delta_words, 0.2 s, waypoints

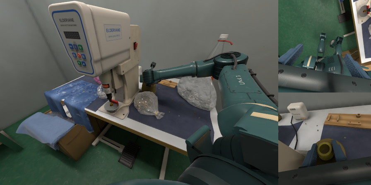R 73 317 602, 12 54 84, 99 0 -14, 38. L -284 -46 73, 0 100 0, 85 0 53, 110. Base. Head -32 35. Camera 1191, 0 57 82, 100 0 0

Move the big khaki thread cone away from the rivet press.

R right 1 up 4 close 38 B500500500
